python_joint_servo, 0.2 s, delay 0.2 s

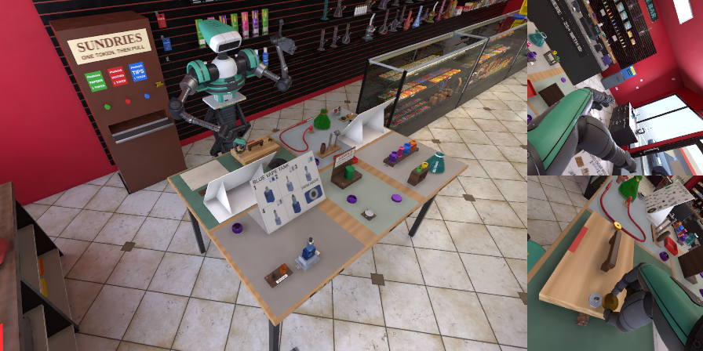R joints 55 56 -73 93 100 -52 -57, 451 -178 79, 0 0 -100, 18 98 0, 13, tips 15 26 124, 16 66 126, 6 43 65, -10 41 59, -22 41 53. L joints 58 29 3 132 44 -88 121, 449 179 687, 56 -82 14, -83 -53 18, 96, tips 15 12 123, 21 -106 124, 4 -106 125, -13 -107 122, -28 -104 102. Torso joints 332. Base. Camera 1751 -943 1136, -62 45 -65, 60 80 -2
right.servo_j([0.958, 0.981, -1.273, 1.623, 1.750, -0.911, -1.002])
right.gripper.move(0.013)
right.move_thumb(0.015, 0.026, 0.124)
right.move_index(0.016, 0.066, 0.126)
right.move_middle(0.006, 0.043, 0.065)
right.move_ring(-0.010, 0.041, 0.059)
right.move_little(-0.022, 0.041, 0.053)
left.servo_j([1.005, 0.510, 0.050, 2.305, 0.767, -1.534, 2.103])
left.gripper.move(0.096)
left.move_thumb(0.015, 0.012, 0.123)
left.move_index(0.021, -0.106, 0.124)
left.move_middle(0.004, -0.106, 0.125)
left.move_ring(-0.013, -0.107, 0.122)
left.move_little(-0.028, -0.104, 0.102)
torso.move(0.332)
base.move(0.000, 0.000, 0.000)

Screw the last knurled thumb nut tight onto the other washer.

right.servo_j([0.935, 1.003, -1.282, 1.673, 1.725, -0.880, -0.975])
right.gripper.move(0.000)
right.move_thumb(0.016, 0.032, 0.123)
right.move_index(0.016, 0.060, 0.124)
right.move_middle(0.006, 0.043, 0.066)
right.move_little(-0.021, 0.041, 0.053)
